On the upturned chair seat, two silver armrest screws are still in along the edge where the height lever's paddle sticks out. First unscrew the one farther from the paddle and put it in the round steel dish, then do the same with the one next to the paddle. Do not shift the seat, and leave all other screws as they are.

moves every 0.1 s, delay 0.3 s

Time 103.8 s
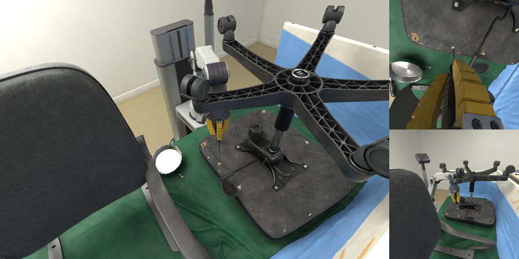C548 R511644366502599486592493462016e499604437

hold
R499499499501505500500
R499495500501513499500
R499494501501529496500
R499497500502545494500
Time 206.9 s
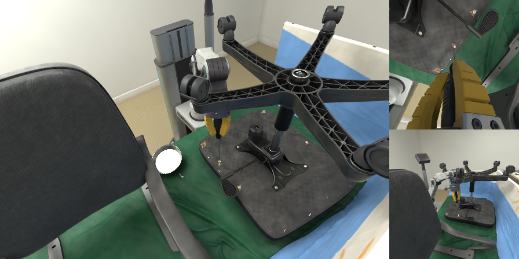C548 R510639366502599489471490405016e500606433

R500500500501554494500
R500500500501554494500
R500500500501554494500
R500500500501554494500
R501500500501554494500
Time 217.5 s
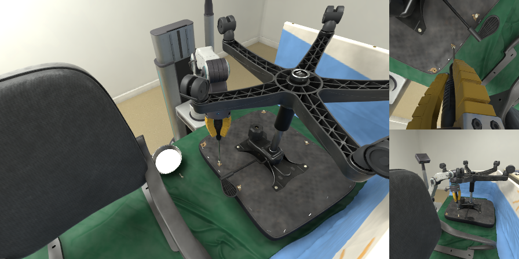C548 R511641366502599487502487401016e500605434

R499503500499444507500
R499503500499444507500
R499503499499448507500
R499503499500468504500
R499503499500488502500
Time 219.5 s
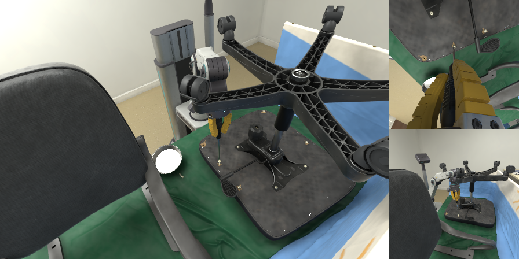C548 R510639366502599489531489406016e500606433

R500499500501554494500
R500499500501554494500
R500500500502554494500
R500500500502554494500
R500500500501554494500
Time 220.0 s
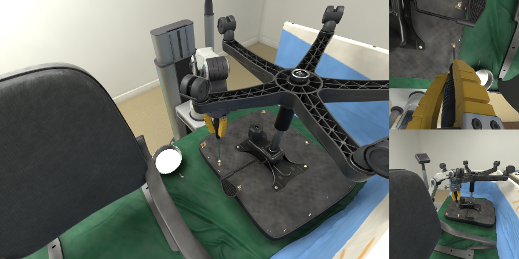C548 R510639366502599489435493424016e500606433

R501500500501554494500
R501500500500554494500
R500500499500554494500
R499499500501554494500
R500499500501554493500
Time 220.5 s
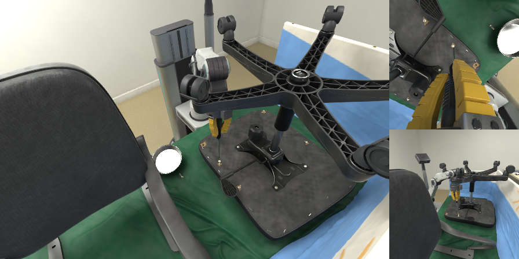C548 R511639366502599489401503516016e500607432

R500500500500554493500
R500500500500554493500
R500500500501554493500
R500499500501554493500
R500499500501550493500
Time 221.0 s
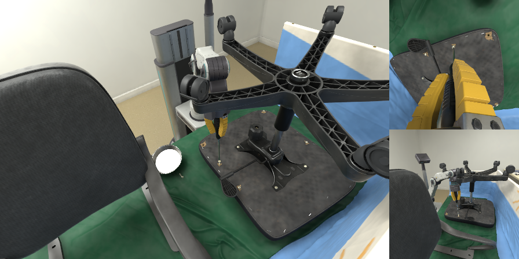C548 R510639366502599487462513592016e500606434

R500500500501531496500
R500500500500511499500
R499500499500502500500
hold
R500500500
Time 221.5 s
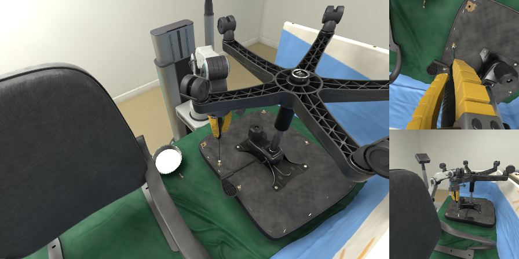C548 R511639366502599487539511591016e500605434

hold
R501500500
R501500500
hold
hold
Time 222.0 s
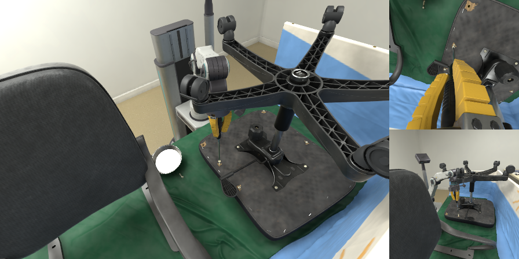C548 R510639366502599487540511591016e499605434

hold
R501500500
R501501500
R500504500
R500506499500496500500
R500504499499477503500
R500504499499456506500
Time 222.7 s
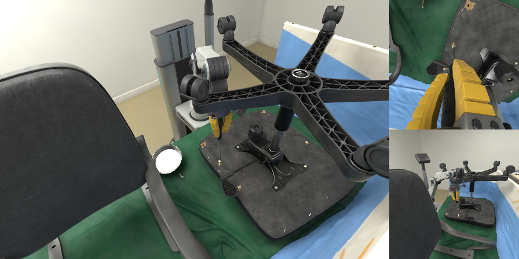C548 R511639366502599487539511591016e500605434

R500504498500447507500
R500504498500445507500
R499504499500444507500
R499504499500444507500
R499504498500444507500
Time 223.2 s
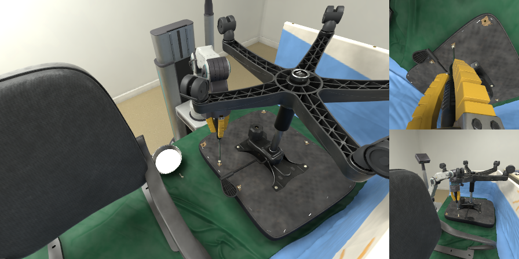C548 R511640367502599487487513598016e500605435

R499504498500444507500
R499504499500444507500
R499504499500445506500
R499504499500445506500
R499504498500444506500
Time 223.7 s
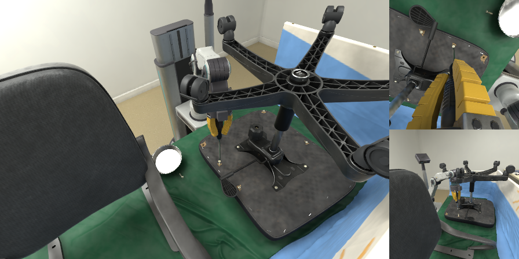C548 R511640367502599488404505528016e500606434

R500504498499444506500
R500504498499444506500
R500504498499444506500
R500503498498444506500
R499501498497444506500
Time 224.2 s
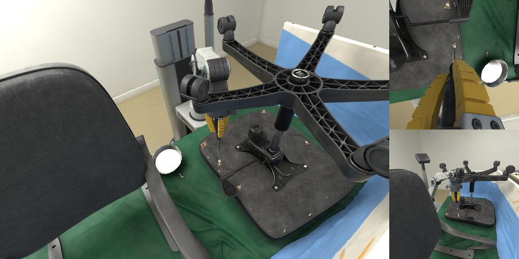C548 R511640367502599489427494432016e500606433

R500501498497445506500
R500501497497445506500
R500501497497445506500
R500501497497445506500
R500501497497444506500
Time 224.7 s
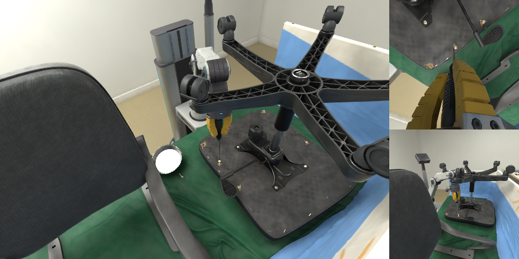C548 R511641367502599489523489403016e500606434

R500501497496444506500
R500501497496449506500
R500501497497468503500
hold
R500501497498498500500
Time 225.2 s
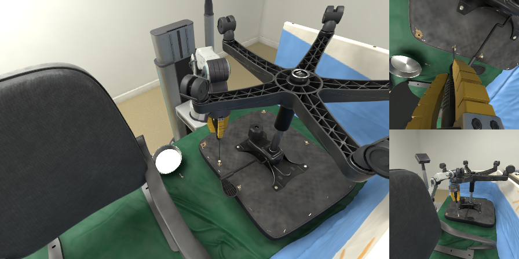C548 R511641367502599489596495471016e500606434

hold
hold
R500497497498506499500
R500493498498514498500
R500494500500531496500
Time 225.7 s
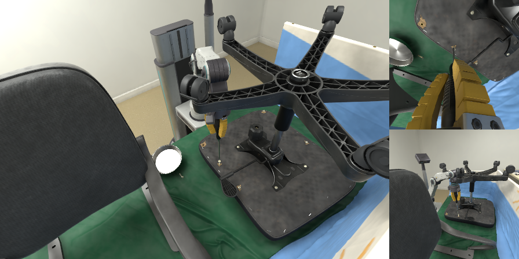C548 R511641367502599489599497490016e500605434

R500497500502546494500
R500500500502553494500
R500500500502554494500
R500500500502554494500
R500500500502554494500
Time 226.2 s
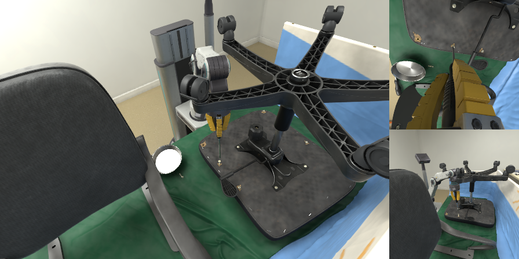C548 R511639366502599488580491441016e500606434

R500500500502554494500
R500500500502554494500
R500500500502554494500
R500499500501554494500
R500500500501554494500
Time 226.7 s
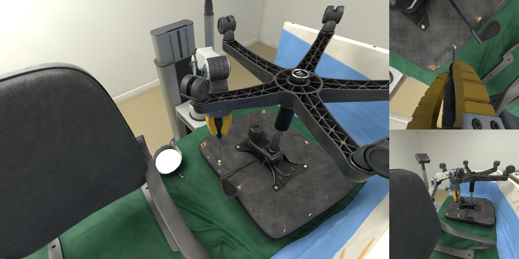C548 R511639367502599489491489401016e500606433

R500500500501554494500
R500500500502554494500
R500499500501554494500
R500500500501554494500
R500500500501554494500
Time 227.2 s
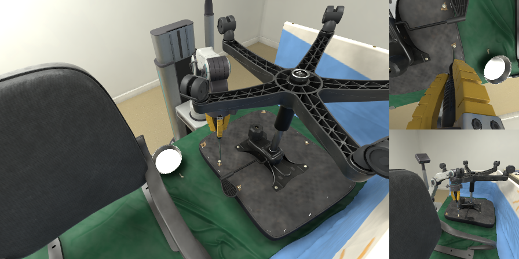C548 R511639367502599489410497456016e500606433

R500500500501554494500
R500499500500554494500
R500499500500554493500
R500500500501554493500
R500500499501554493500
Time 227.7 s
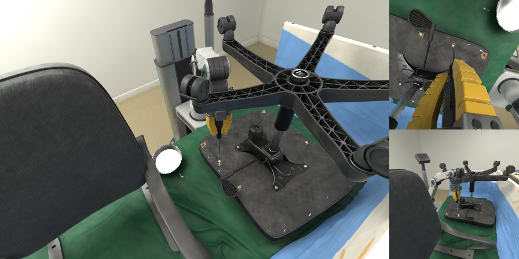C548 R511639367502599489416508553016e500606433

R500500499501554493500
R500500500501554493500
R500500500501550493500
R499499500500531496500
R499499500500511499500
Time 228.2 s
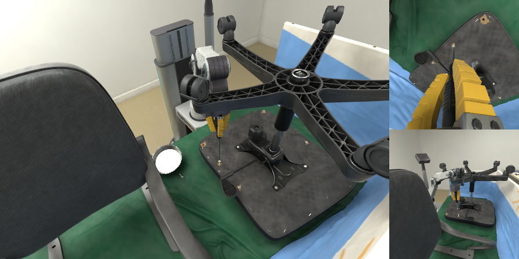C548 R511639367502599487502513599016e500606434

hold
R500500500500500500500
hold
hold
R501500500
R502500499
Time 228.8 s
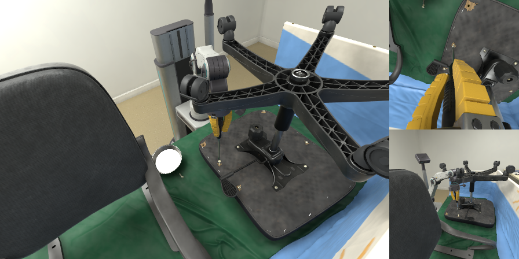C548 R511639367502599487539511591016e500605435

hold
hold
hold
R500501500
R501503500
R501505500
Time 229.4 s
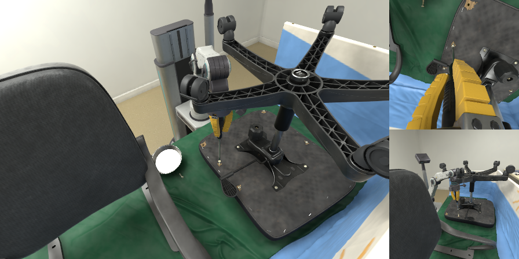C548 R511639366502599487539511591016e500605434

R500506499500496501500
R500505499500477503500
R500505499500456506500
R500505499500447507500
R500505498500445507500
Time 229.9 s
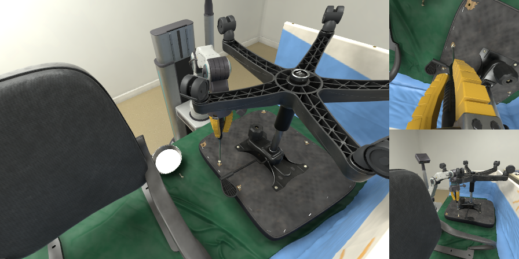C548 R512640367502599486533512594016e500605435

R500504498499444507500
R500504498499444507500
R500504497499444507500
R500504497499444507500
R501504497499444506500
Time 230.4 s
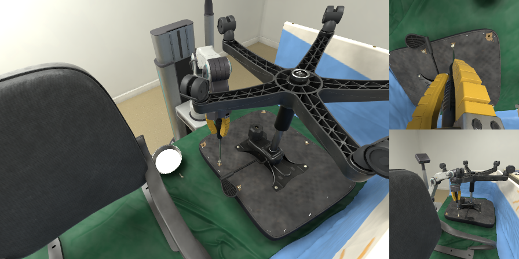C548 R512640367502599488438511578016e500605434

R501504497499444506500
R502504497499444506500
R502504498498445506500
R503504498498445506500
R503504498498444506500
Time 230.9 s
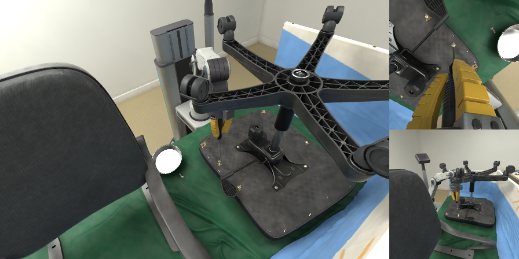C548 R511640367502599490401500486016e500606433

R503504498499444506500
R500502499498444506500
R499499500498445506500
R499499500498445506500
R499500499498445506500
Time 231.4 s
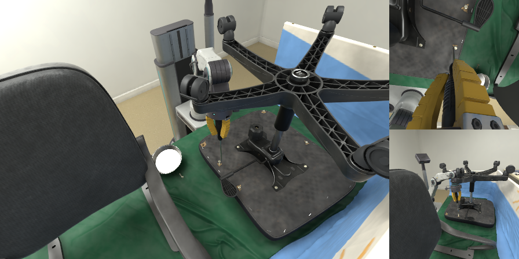C548 R512641366502599489462491408016e500606433

R499500499498445506500
R499499500498445507500
R500500500498445507500
R500500500498445507500
R500500499498449506500
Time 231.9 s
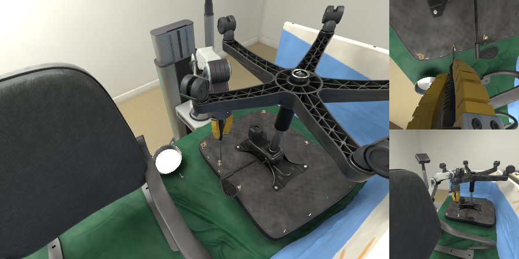C548 R512641366502599488561489421016e500605434

R499500499498468504500
hold
R499499499499498500500
R499499498499500500500
hold
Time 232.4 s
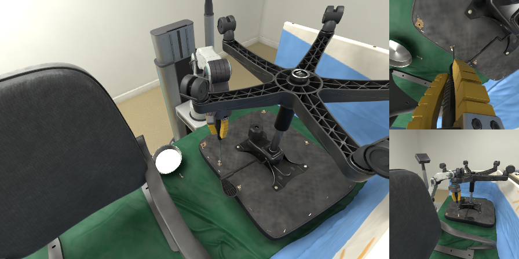C548 R512641367502599488599497489016e500605435

R498499499499501500500
R498496499499506499500
R498492500499513498500
R499494500500530496500
R500498500502545495500
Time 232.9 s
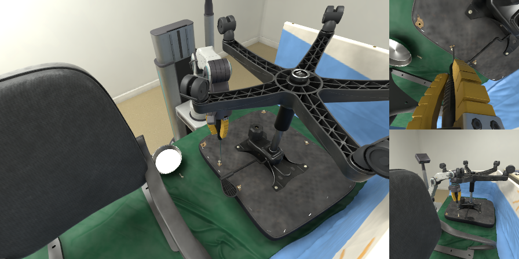C548 R512641366502599488599496488016e500605435

R500500500503552494500
R500500500503553494500
R500500500502554494500
R500500500502554494500
R500500501502554494500
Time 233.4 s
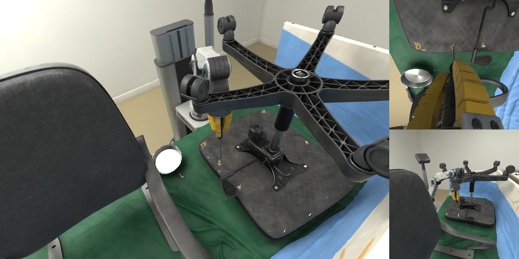C548 R512639367502599488567490426016e500606434

R500500500502554494500
R500500500502554494500
R500500500502554494500
R500500500501554494500
R500500500501554494500
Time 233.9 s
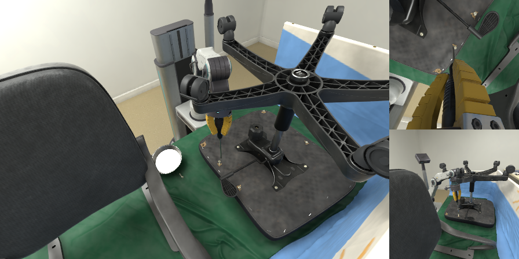C548 R512639367502599489472490405016e500606433

R500499500501554494500
R500499500501554494500
R500500500501554494500
R500500500501554494500
R500500500501554494500
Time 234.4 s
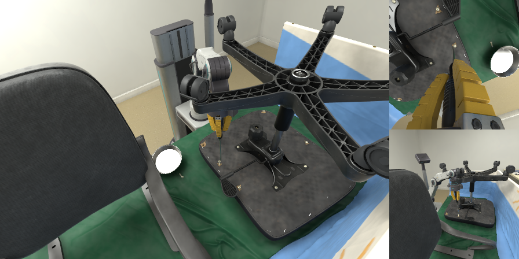C548 R512639367502599489403499474016e500606433

R500499500501554494500
R500499500500554493500
R500500500500554493500
R500500500501554493500
R500500499501554493500
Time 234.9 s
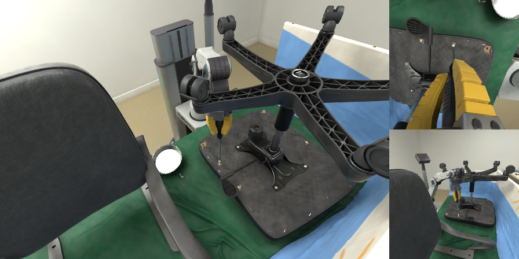C548 R512639367502599488428509568016e500606433

R500500499501554493500
R500500500501550493500
R500499500501531496500
R500499500500511499500
R499500500500502500500
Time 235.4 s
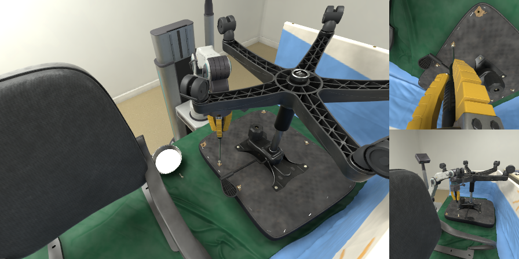C548 R512639366502599487521512597016e500605434

hold
hold
R500500499500500500500
R499500499
hold
hold
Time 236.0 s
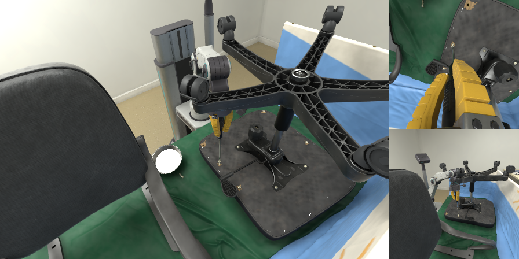C548 R512639367502599487539511592016e500605434

hold
R500501500
R500502499
R501504499
R501506499500497500500
R500504500500478503500
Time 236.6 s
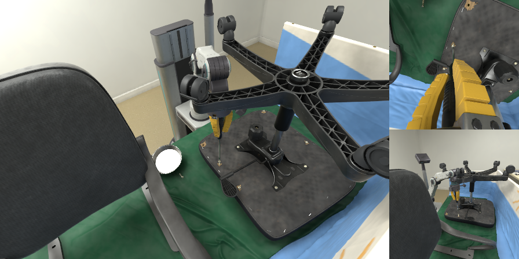C548 R511639366502599487539511591016e500605434

R501502500500456506500
R501502500500446507500
R501502500499445507500
R501502500499445507500
R501502499500444507500
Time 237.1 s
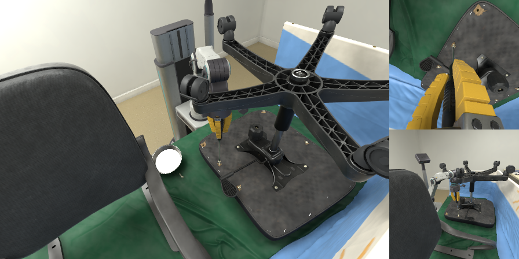C548 R511641366502599487507513599016e500605435

R501502499500444507500
R501502499499444507500
R502502499499444506500
R502502499499444506500
R503502499499444506500
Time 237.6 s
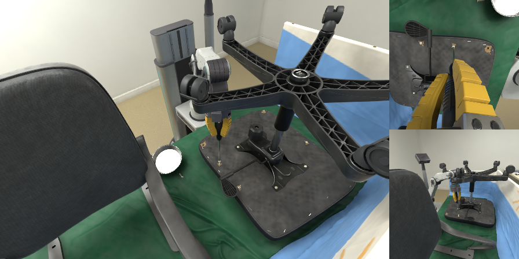C548 R511641366502599488417508556016e500606434

R503502500499444506500
R504502500499444506500
R504502500499444506500
R505502500499444506500
R505503500499444506500
